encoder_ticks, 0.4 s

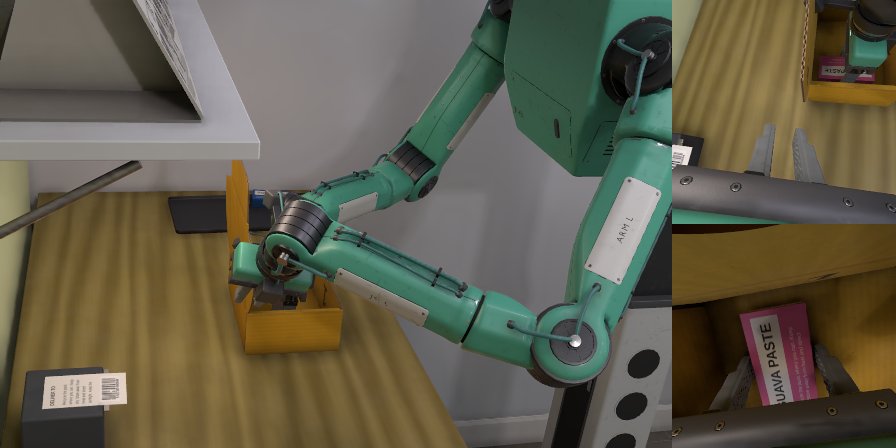R joints 23 9 -44 85 19 -92 42, 539 -56 16, 8 0 -100, 1 -100 0, 66. L joints 31 29 -33 93 65 -75 116, 629 136 184, 19 -59 -78, -97 0 -24, 20. Torso joints 868. Base. Camera 822 1290 862, -24 -87 -42, -97 22 9
2310,2154,1545,3015,2266,1004,2523,66,2400,2374,1678,3108,2786,1194,3368,20,868,0,0,2048

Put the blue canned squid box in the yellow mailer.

2316,2164,1556,3117,2264,921,2548,74,2400,2374,1678,3108,2786,1194,3368,20,868,0,0,2048
